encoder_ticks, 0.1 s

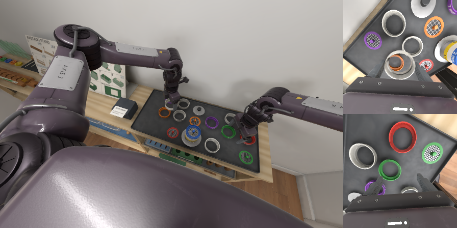R joints 100 41 -124 99 -62 3 29, 474 -215 86, 0 1 -100, -88 -47 0, 95. L joints 98 32 -115 88 -69 7 101, 521 171 120, 0 0 -100, -71 -71 0, 80. Torso joints 774. Base. Camera 122 24 671, 50 19 -84, 35 -94 0
3186,2515,637,3178,1348,2085,2377,95,3160,2414,743,3055,1258,2125,3200,80,774,0,0,2048

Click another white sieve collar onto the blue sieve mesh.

3180,2555,616,3120,1360,2098,2302,95,3163,2383,777,3127,1232,2110,3300,71,771,0,0,2048
